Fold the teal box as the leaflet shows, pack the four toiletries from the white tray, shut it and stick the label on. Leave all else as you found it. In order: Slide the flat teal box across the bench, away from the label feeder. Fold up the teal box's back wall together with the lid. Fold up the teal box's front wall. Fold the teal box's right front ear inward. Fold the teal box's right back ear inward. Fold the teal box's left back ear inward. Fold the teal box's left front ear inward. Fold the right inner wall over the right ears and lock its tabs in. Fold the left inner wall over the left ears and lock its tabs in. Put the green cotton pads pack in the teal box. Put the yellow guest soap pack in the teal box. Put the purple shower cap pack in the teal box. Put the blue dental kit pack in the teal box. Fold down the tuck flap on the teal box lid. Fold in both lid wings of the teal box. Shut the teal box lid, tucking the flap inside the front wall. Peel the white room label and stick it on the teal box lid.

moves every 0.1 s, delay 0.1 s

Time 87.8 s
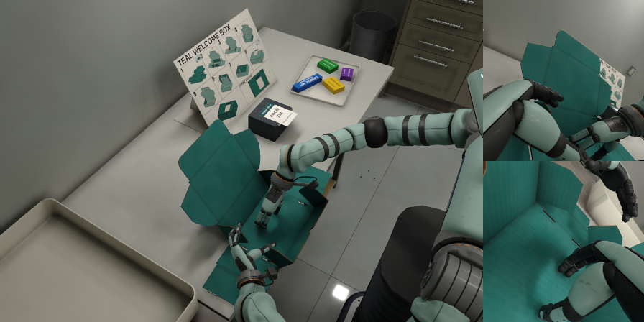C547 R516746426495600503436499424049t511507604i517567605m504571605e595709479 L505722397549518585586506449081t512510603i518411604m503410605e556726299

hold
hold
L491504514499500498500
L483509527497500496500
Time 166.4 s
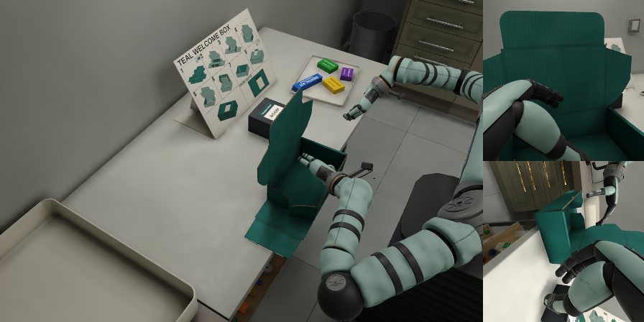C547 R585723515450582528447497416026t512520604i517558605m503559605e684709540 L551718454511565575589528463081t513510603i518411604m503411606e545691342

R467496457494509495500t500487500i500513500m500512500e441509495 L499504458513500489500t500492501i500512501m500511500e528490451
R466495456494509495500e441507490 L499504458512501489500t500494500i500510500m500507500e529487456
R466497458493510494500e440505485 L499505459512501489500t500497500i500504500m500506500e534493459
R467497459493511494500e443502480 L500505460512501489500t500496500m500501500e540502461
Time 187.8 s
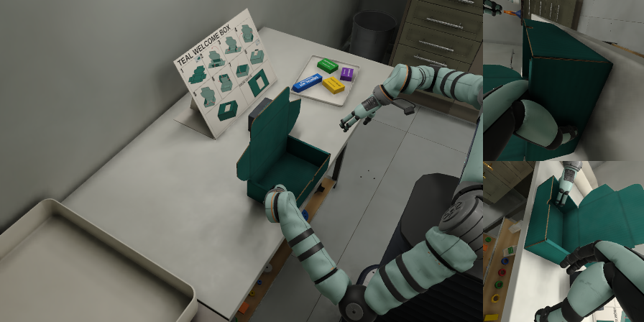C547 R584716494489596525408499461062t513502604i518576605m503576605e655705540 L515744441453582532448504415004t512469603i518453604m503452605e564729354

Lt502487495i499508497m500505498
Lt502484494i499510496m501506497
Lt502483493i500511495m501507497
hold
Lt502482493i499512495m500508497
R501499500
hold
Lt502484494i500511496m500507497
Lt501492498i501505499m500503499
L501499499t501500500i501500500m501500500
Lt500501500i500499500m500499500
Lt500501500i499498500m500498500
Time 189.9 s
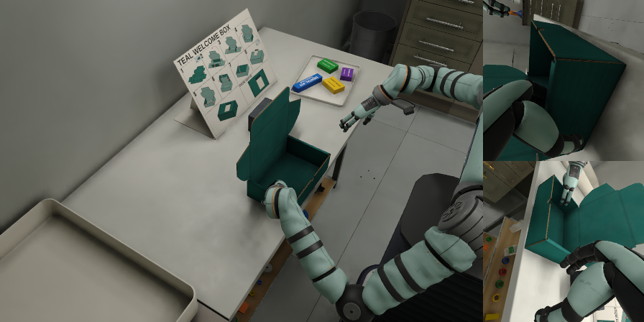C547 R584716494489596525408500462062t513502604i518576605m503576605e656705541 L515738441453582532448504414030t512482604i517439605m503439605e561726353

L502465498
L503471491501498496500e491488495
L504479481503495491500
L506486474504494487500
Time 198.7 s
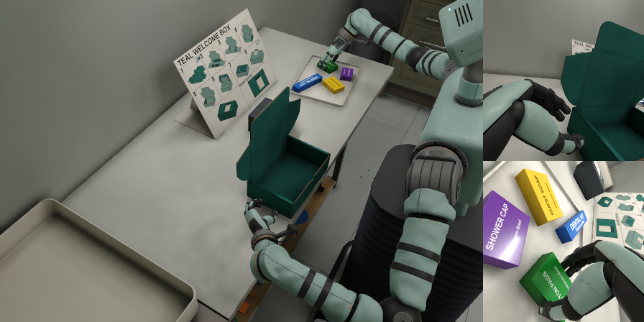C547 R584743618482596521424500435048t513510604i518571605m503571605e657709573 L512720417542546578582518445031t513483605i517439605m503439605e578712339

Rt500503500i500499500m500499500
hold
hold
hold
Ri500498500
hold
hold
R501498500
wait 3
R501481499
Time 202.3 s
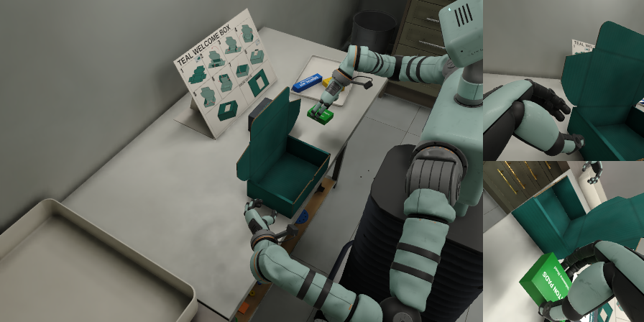C547 R561721513480596519433500425049t513510604i518571605m503571605e632713565 L512720417542546578582518445031t513483605i517439605m503439605e578712339

R477499453499497500500e459501471
R472499456499497500500e461500468
R467499459499497501500e463498466
R465498461499497501500e466496464
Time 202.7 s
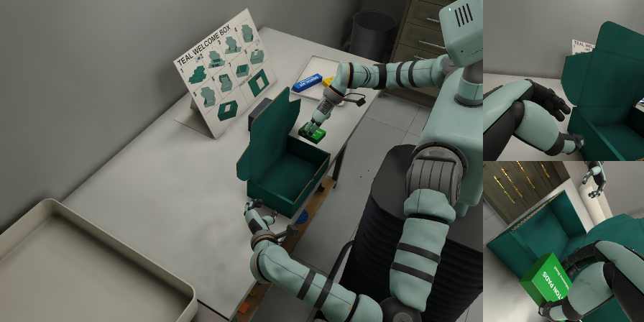C547 R550722492479596518436501423049t513510604i518571605m503571605e614713552 L512720416542546578582518445031t513483605i517439605m503439605e578712339

R464498462500496501500e468494462
R464498462500496501500e470485467
R464499462499497501500e470472474
R464500463499497501500e472470473
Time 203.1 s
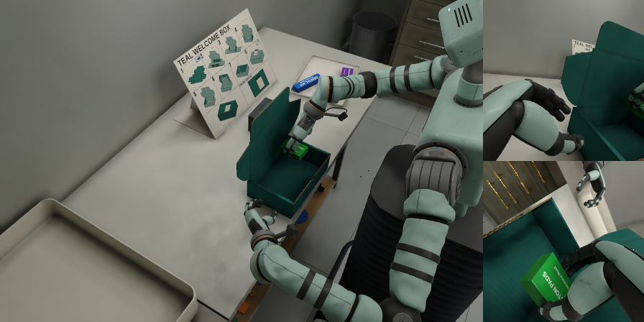C547 R534722474479596517441501420049t513510604i518571605m503571605e599709537 L512720416542546578582518445031t513483605i517439605m503439605e578712339

R465503465499497501500
R476516476
R488530488
R496537497
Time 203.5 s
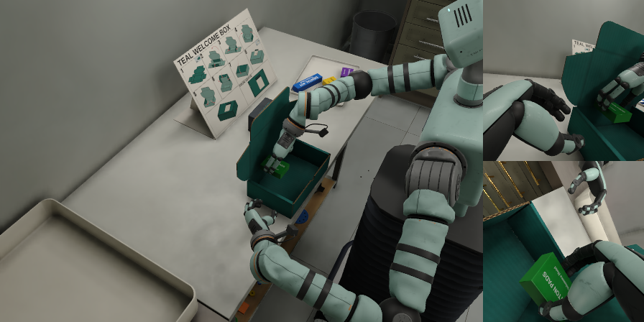C547 R520725459478596516443501418049t513510604i518571605m503571605e590700524 L512720416542546578582518445031t513483605i517439605m503439605e578712339

R500537501499499501500
R501528501
R501518501
R501508500
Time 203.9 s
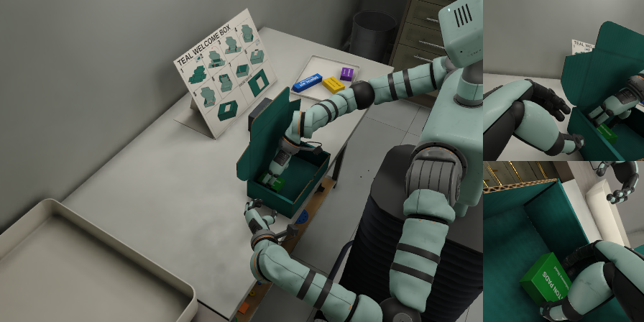C547 R519741458478596515444500417049t513510604i518571605m503571605e593708521 L512720417542546578582518445031t513483605i517439605m503439605e578712339

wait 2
Ri500499500
Rt500501500m500499500
Rt500499500i500501500m500501500
Rt500498500i500502500m500502500
Rt500498500i500502500m500503500
Rt500497500i500503500m500503500
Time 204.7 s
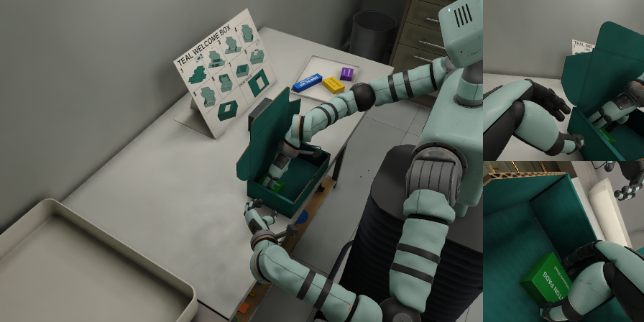C547 R518743458477596515444500417051t513508604i518572605m503572605e593709520 L512720416542546578582518445031t513483605i517439605m503439605e578712339

Rt500493500i500506500m500506500
Rt500488500i500510500m500510500
Rt500486500i500512500m500512500
Ri500508500
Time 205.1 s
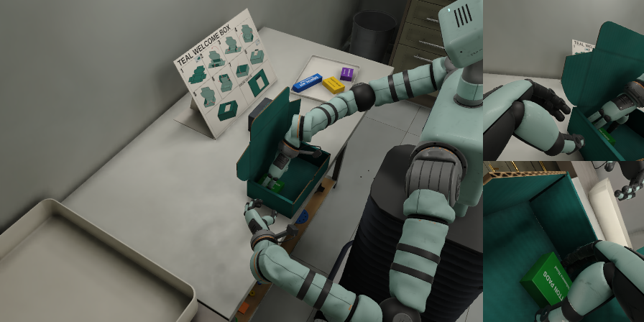C547 R518743458477596515444500417069t513499605i518581605m503581605e593709520 L512720416542546578582518445031t513483605i517439605m503439605e578712339

hold
hold
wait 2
R502496501
R503485501
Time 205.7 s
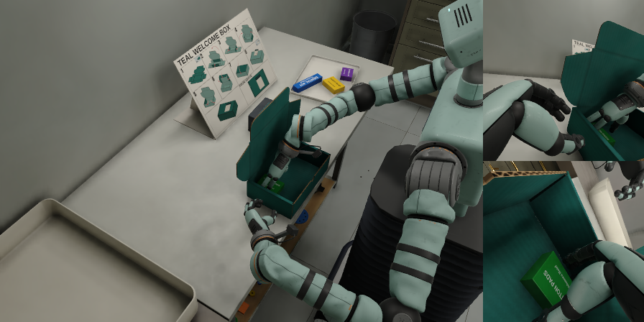C547 R518743458477596515444500417081t513492604i518586605m503587605e593709520 L512720416542546578582518445031t513483605i517439605m503439605e578712339

R504473501
R507463501
R511458504
R519463513500502500500
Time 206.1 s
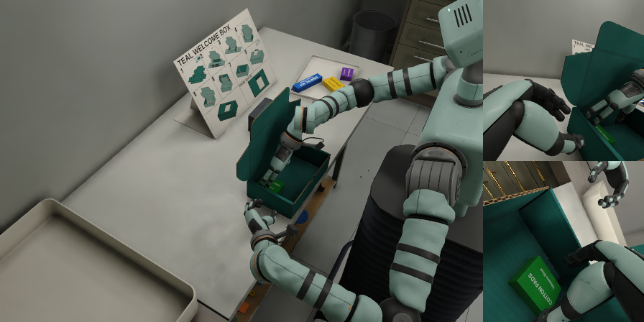C547 R520733458477596515444500417081t513492604i518586605m503587605e592705523 L512720416542546578582518445031t513483605i517439605m503439605e578712339

R526473523500503500500e505484534
R532485532500504500500e512488542
R536494539500505500500
R537499541500505499500
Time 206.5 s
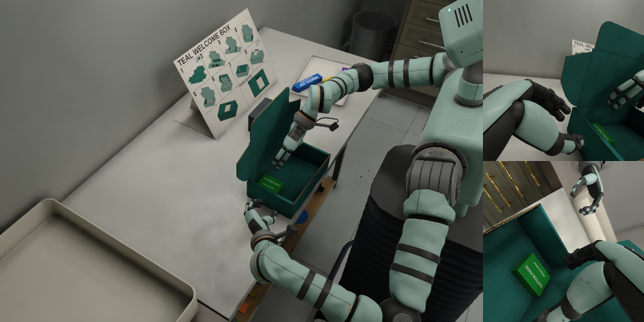C547 R530721467477596516441499419081t513492604i518586605m503587605e594699536 L512720416542546578582518445031t513483605i517439605m503439605e578712339

R536499541500505499500
R536500540500505499500
R536500541501505499500e535503535
R534499543501505499500e539501533
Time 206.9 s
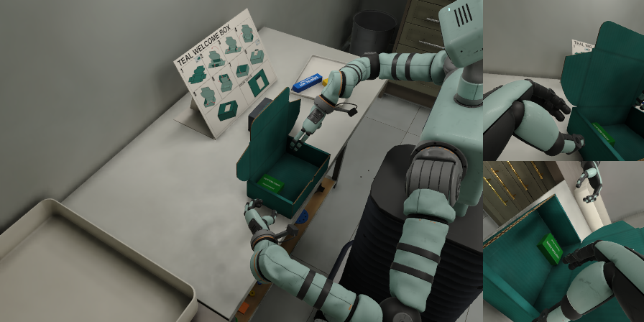C547 R545721485478596517435499424081t513492604i518586605m503587605e607701554 L512720416542546578582518445031t513483605i517439605m503439605e578712339

R532499545500505499500e542498532
R528499547500505499500e545496529
R523500549500505499500e546500523
R520500551500505499500e547500519
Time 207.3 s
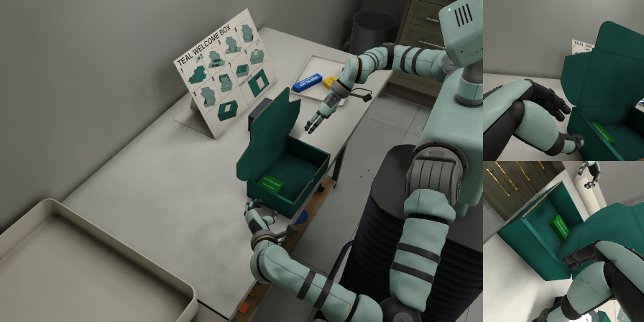C547 R559721504479596519430499429081t513492604i518586605m503587605e626701568 L512720416542546578582518445031t513483605i517439605m503439605e578712339

R519500551500505499500e547495517
R518499552501506499500e546491515
R517499552501506500500
R517499551500505500500
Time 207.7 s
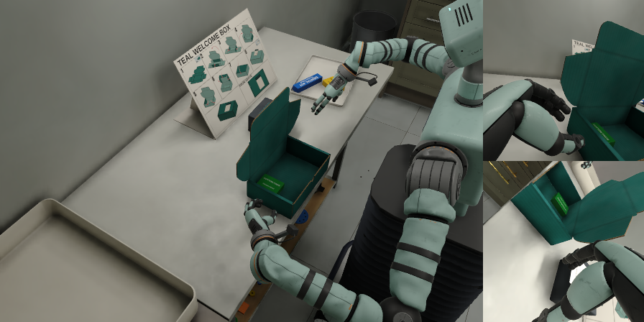C547 R567721527482596520424500435081t513492604i518586605m503587605e647699576 L512720416542546578582518445031t513483605i517439605m503439605e578712339

R518498551500505500500
R518499551501505500500
R517499551501505500500e533489500
R517498550501506500500e528491498
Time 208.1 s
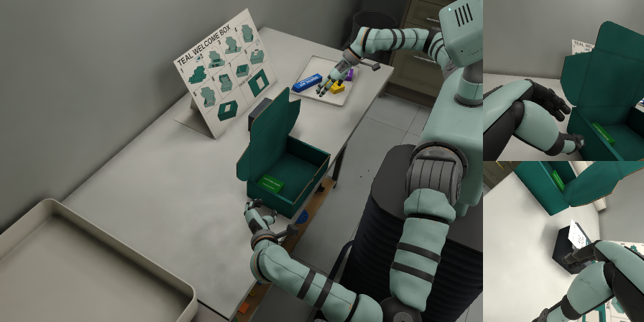C547 R574721550483596522420499441081t513492604i518586605m503587605e666693579 L512720417542546578582518445031t513483605i517439605m503439605e578712339

R517499550501506499500
R517501550500505499500
R517505548500505500500
R515519537
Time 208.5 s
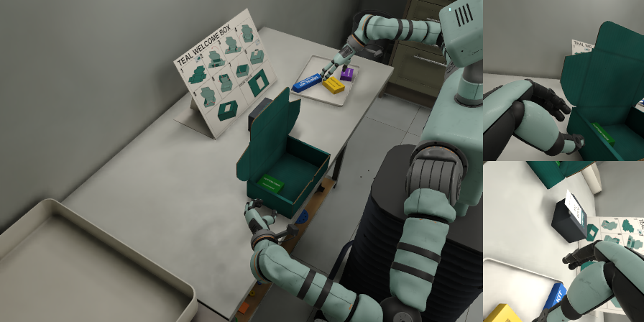C547 R580721569485596523416500446081t513492604i518586605m503587605e678688578 L512720417542546578582518445031t513483605i517439605m503439605e578712339

R511532525501502500500
R506524512
R503508503
hold
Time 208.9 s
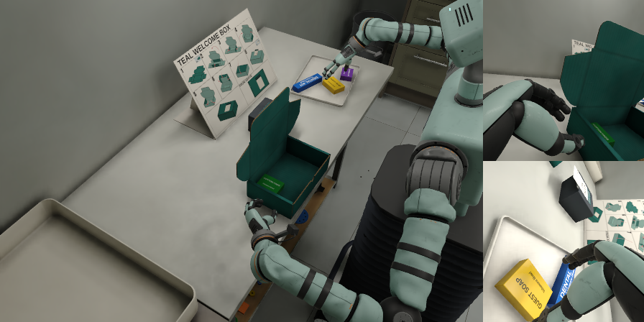C547 R585731584486596523413499450081t513492604i518586605m503587605e682693576 L512720417542546578582518445031t513483605i517439605m503439605e578712339

hold
hold
hold
R500508500t500507501i500496500m500495500
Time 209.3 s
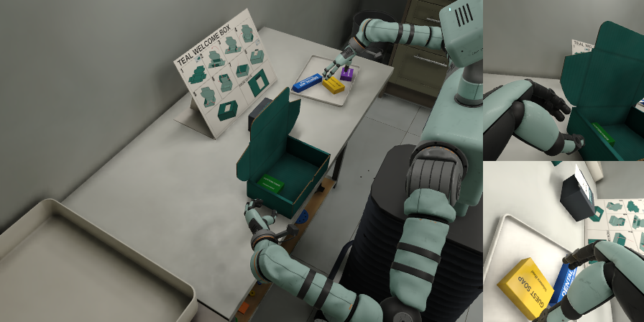C547 R586732584486596524413500450081t513492604i518586605m503587605e682693576 L512720417542546578582518445031t513483605i517439605m503439605e578712339

R500516499
R501517499t500506500i500496500m500495500
R501514500t500504500i500496500m500495500
R501513500t500503500i500495500m500495500
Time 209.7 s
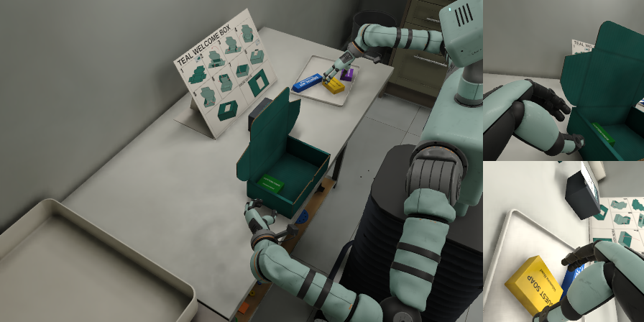C547 R585738584486596524413500450071t513498605i518582605m503582605e682696575 L512720417542546578582518445031t513483605i517439605m503439605e578712339

R501512499t500504500m500495500
R501507499t500504500i500496500m500495500
Rt500504500i500496500m500495500
Rt500504500i500496500m500495500
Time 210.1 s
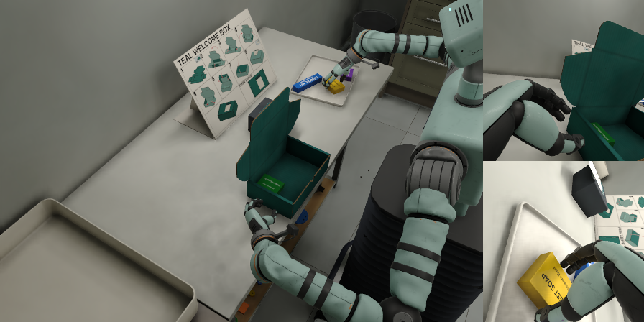C547 R585743584486596524413500450061t513503605i518577605m503576605e682700574 L512720417542546578582518445031t513483605i517439605m503439605e578712339

Rt500504500i500496500m500495500
Rt500504500i500496500m500495500
Rt500504500i500495500m500495500
Rt500504500i500496500m500495500
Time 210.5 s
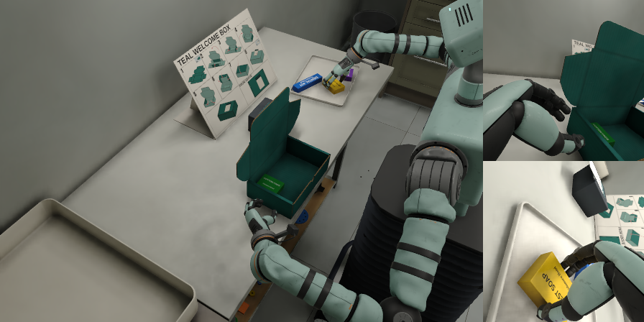C547 R585743584486596524413500450051t513507605i517572605m503570605e682700574 L512720417542546578582518445031t513483605i517439605m503439605e578712339

Rt500499500i500495500m500501500
Rt500502500i500499500m500499500
Rt500505500i500499500
hold
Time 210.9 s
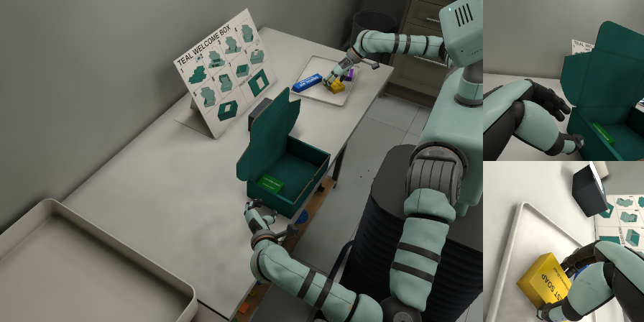C547 R585743584486596524413500450050t513506605i517568606m503569606e682699574 L512720417542546578582518445031t513483605i517439605m503439605e578712339

hold
R501482500i500498500m500498500e499494502
R501466500
R501460499
